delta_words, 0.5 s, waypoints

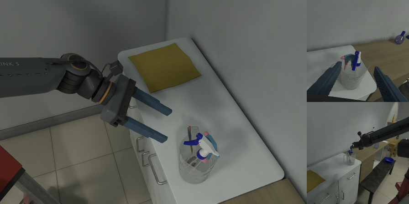R 31 606 405, 83 54 -17, -18 -4 -98, 80. Camera 869, 0 78 62, 100 0 0

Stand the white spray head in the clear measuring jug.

R left 6 up 10 away 2 tipaway 0
